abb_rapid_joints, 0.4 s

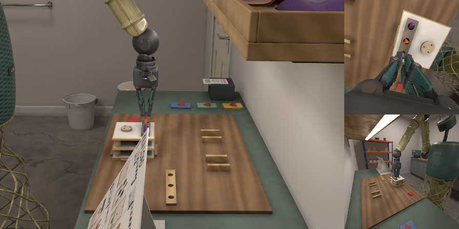R joints 146 -13 3 113 17 -33 86, 673 -115 146, -1 0 -100, -100 2 1, 9. Torso joints 655. Base. Camera 703 -1417 660, 4 92 -38, 100 -4 2
MoveAbsJ [145.9,-13.3,2.7,113.0,17.5,-33.3,86.0], vmax, fine, tool0;
g_MoveTo 8.9;
Set_torso [655.2];
Set_base [0.0,0.0,0.0];

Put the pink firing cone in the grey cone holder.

MoveAbsJ [144.8,-13.3,2.7,112.8,17.6,-32.9,85.9], vmax, fine, tool0;
g_MoveTo 6.5;
Set_base [0.1,0.0,0.0];
